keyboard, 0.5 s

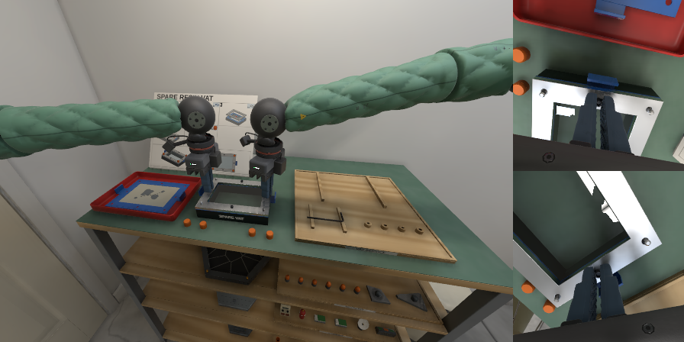R 30 324 423, 0 100 0, 52 0 86, 7. L -142 324 449, 1 100 0, 19 0 98, 7. Base. Camera 379, 0 51 86, 100 0 0

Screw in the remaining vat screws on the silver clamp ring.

R> f1 e59 x7 L> f1 w1 e58 x7
